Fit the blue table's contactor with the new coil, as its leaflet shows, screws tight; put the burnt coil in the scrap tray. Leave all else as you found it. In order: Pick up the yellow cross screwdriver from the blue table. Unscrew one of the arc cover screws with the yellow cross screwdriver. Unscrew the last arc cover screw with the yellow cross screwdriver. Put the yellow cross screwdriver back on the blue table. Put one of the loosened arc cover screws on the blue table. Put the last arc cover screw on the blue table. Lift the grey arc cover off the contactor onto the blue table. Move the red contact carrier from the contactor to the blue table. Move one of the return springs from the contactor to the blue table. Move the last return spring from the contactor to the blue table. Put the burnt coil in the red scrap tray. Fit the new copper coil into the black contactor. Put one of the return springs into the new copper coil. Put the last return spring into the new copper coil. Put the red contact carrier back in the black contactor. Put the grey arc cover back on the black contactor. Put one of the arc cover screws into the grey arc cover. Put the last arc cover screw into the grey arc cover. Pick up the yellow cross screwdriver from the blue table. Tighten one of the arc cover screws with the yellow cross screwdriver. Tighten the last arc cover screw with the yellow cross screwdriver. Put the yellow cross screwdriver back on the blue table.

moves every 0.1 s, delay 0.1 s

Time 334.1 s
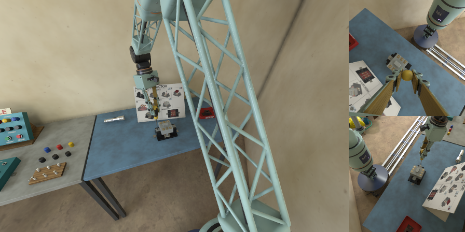C538 R467621421516598485435499424031e498474345 E480538

hold
R500499499500492500500
R500496498501483500500
R500495497501474500500
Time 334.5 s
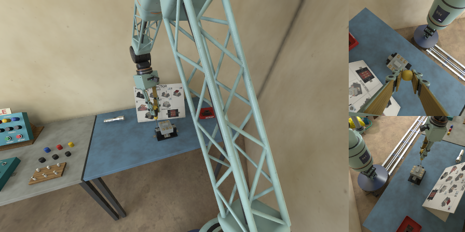C538 R467621421517598487441499419031e498473343 E480538

R500496497500465500500
R500498499500458500500
R501499499500454500500
R502499499501454500500
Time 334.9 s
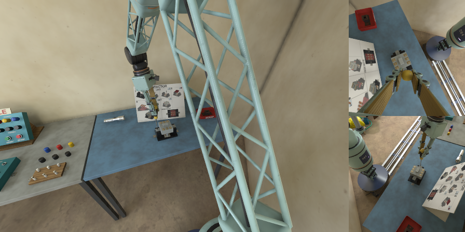C538 R467620420521598498494499400031e497469337 E480538

R501499500501456500500
R501498500500458500500
R500499501500460500500
R501499501500462500500
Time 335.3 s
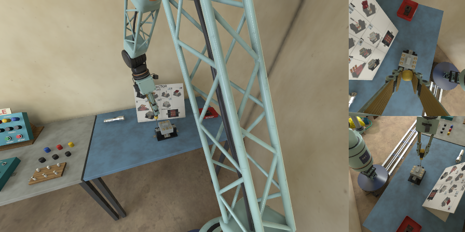C538 R468620420518598511558499419031e500464330 E480538

R501499501500463500500
R501499500500465501500
R500500501500467501500
R500499501500468500500
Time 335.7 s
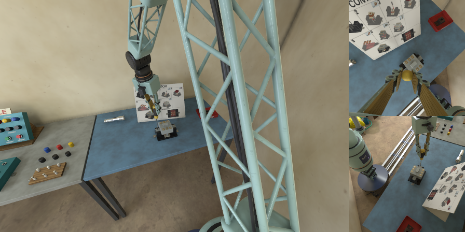C538 R468620420509598519593499462031e505461325 E480538

R500499500499470500500
R500500500499471500500
R500500501500472501500
R501499501500473501500
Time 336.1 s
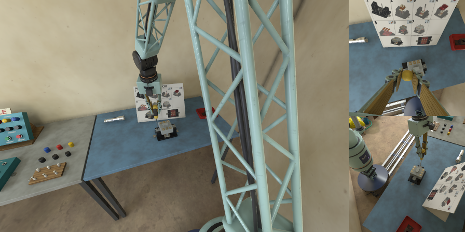C538 R468620421500598521600498508031e509459324 E480538

R501499500500473500500
R500500500500473500500
R500500501500473500500
R500499501499473501500
